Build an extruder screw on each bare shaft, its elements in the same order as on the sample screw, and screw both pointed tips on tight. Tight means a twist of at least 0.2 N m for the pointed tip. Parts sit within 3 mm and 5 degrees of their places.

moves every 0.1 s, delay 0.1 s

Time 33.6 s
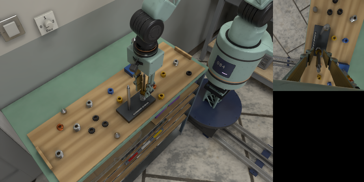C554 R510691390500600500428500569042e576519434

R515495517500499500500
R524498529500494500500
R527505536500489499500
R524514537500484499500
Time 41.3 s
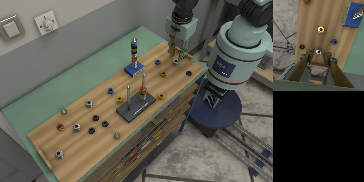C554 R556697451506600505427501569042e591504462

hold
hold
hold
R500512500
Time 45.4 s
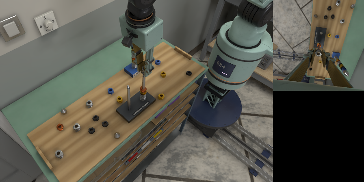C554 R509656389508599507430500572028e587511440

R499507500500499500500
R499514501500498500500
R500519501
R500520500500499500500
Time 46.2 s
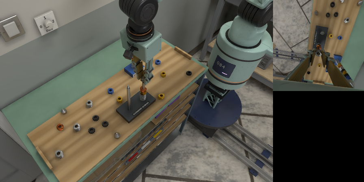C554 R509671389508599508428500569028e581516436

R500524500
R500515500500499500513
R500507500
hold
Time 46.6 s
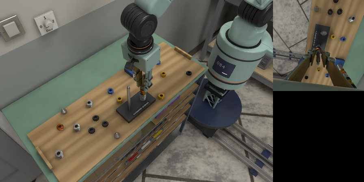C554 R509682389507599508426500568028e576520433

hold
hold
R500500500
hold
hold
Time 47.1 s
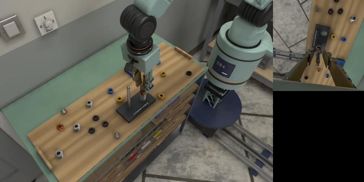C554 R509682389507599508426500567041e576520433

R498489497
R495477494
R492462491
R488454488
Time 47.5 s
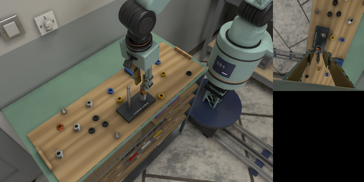C554 R508676388507599508426500567042e577519433

R485450484500500500500
R481453481500501500500
R473472474499507500500
R463493468499513501500
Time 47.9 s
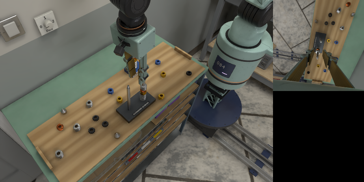C554 R501656380507600507427500569042e581516435

R457512466499517501500
R457521469498518502500
R458530477498518503500
R460537485498517504500
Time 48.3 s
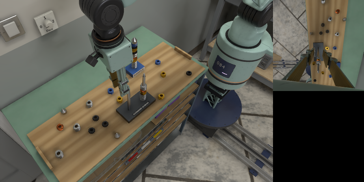C554 R484660367507600505446500584042e569528427

R462544491497516504500
R465547496497516504500
R467548500498515505500
R468547501498515505500
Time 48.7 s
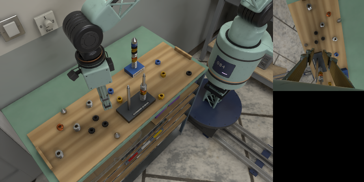C554 R469678364506600502467500594042e555542421

R471544501498514504500
R474539501499512504500
R481528501499509504500
R488518501499506503500
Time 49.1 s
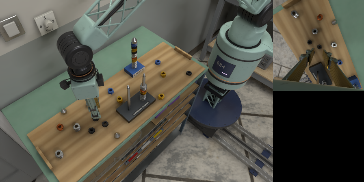C554 R457695364503600501485499599042e544554419

R493509501
hold
R500500501
hold
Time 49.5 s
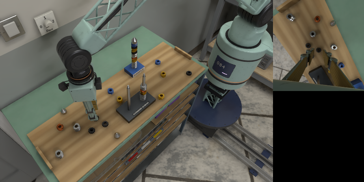C554 R455698364501600500489500599042e542557418

R500501500500500501500
hold
R500507500500501500500
R500519500
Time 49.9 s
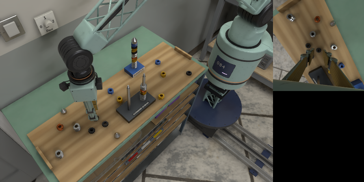C554 R455698364500600500489500599042e543556418

R500526500500501500500
R500524500500501500500
R500514500500501501500
R500507500
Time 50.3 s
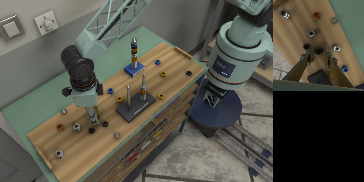C554 R455708364501600500491500600042e540561417

hold
hold
R500500500500500500480
hold
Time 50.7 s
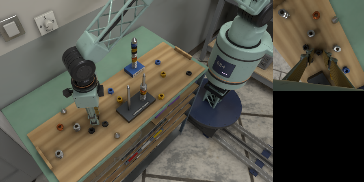C554 R455709364500600500491500600042e540561417

hold
hold
hold
hold
R500494501500500500492
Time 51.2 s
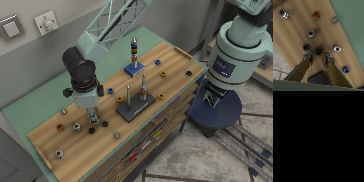C554 R455709364500600500491500600028e540561417

R501484502
R506471508500498500500
R513463518500493499500
R519459527500489499500
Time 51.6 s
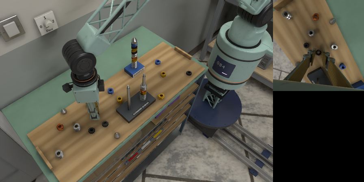C554 R457701367499600500489500599028e542556418

R523458531500487499500
R525460531501487498500
R527460530502488498500
R529461527502488498500
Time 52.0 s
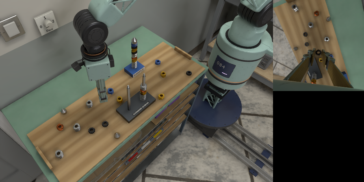C554 R466683379498600498470501596028e553538429

R534461524502487498500
R538463520502486498500
R542465516502486498500
R544468512502486497500
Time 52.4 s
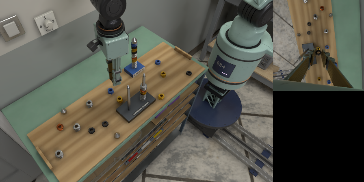C554 R481667389498600499453500588028e568523439

R547471509502487497500
R546478503501488497500
R545487497501488498500
R536496493501490498500
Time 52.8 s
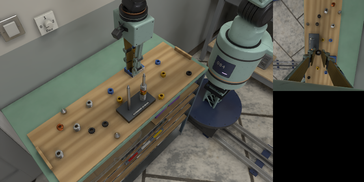C554 R500656392498600499437499578028e585511445

R525500493501493498500
R513502495
hold
R501501499
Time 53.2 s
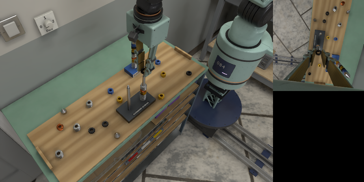C554 R510656390499600500431499572028e592507445

hold
hold
R500506500500499500500
R500512500
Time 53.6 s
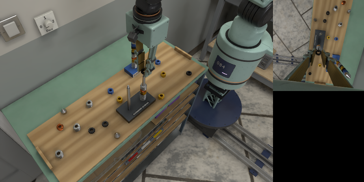C554 R510657389500600500431500572028e592508445

R499516500
R500517500
R500522500500499500500
R500526500500497500500
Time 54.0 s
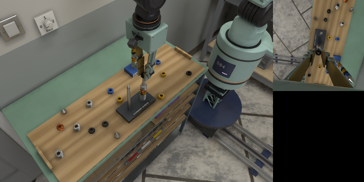C554 R510664389500600500430500572028e589509443

R500528500500497500500
R500526500499498501500
R500519500499498501500
R500512500500499500514
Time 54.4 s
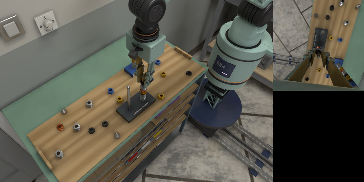C554 R510675390500600500428500569028e584513440

R500506500
hold
hold
hold
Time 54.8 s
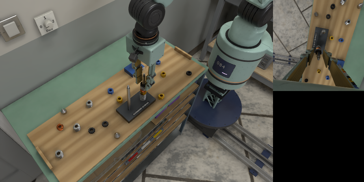C554 R510677390500600500427500569042e582514438

hold
R508497509
R517495518
R526498531499499501500
R530506538
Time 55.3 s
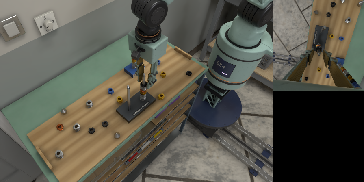C554 R513676393500600500427500568042e585512441

R531517543500498499500
R528526542501497499500
R525532542
R526531541502498499500
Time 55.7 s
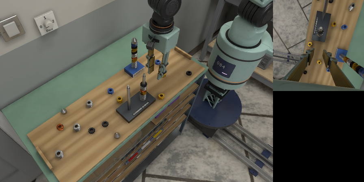C554 R525683410499600499425500566042e590507449

R524527539501497499500
R521524533
R515517525
R510512515502499499500
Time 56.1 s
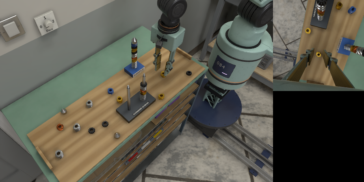C554 R535695426500600498423501564042e587508453

R505506507
hold
hold
hold
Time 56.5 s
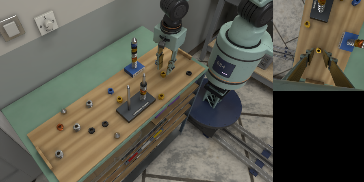C554 R538698430500600499422501563042e585508454

R499512500
R499523500
R499525500
R501517500
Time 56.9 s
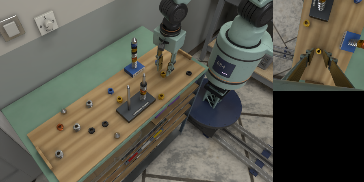C554 R537703430501600500422500563042e581511452

R500509500500499501500
hold
hold
R500499500500500501480
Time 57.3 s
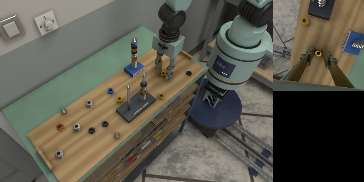C554 R538708430501600500422500562042e577514449

hold
R501500500
hold
hold
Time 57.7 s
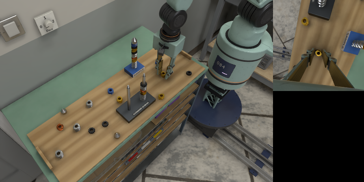C554 R538708430500600500422499562031e577514449

hold
R500498500
R499489499500500499492
R498477497
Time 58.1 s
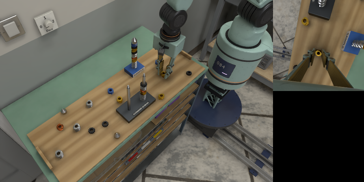C554 R538707430500600500422500562028e577514449

R492465489500502500500
R486457480
R483454475500503499500
R481454473500503499500
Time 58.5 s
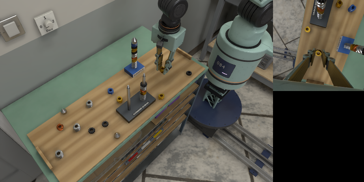C554 R534692425500600501423499564028e588507453

R481454472499503500500
R481455472499502500500
R480455472499502500500
R479457471499502500500
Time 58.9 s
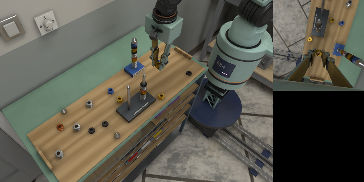C554 R526672413500600500426500567028e597503454

R478460468500503500500
R476465464500504500500
R475480463
R476493465499502500500
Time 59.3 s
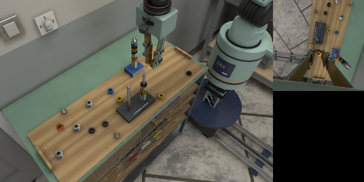C554 R517656400500600501429499571028e598503452

R480502472498502501500
R488503483
R494502492
hold
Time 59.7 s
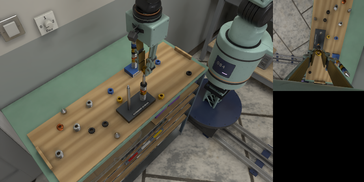C554 R510656390500600501430500572028e592507445

hold
hold
R500507500
R500515500500501499500
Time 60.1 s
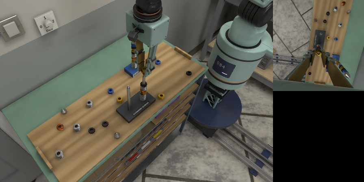C554 R510656389499600500430500572028e592507445

R499520500
R499520500500500500500
R500524500500498501500
R500528500500496501500
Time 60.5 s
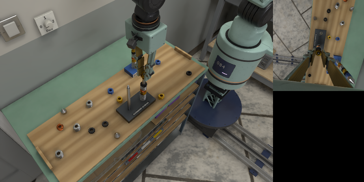C554 R510664389501600500431500572028e588510443

R500524500
R500516500500498500514
R500506500
hold
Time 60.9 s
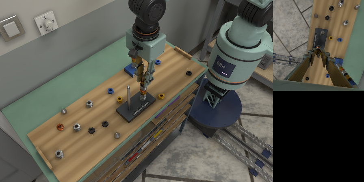C554 R510673389500600500428500569033e584513440

hold
hold
R500501500
hold
hold
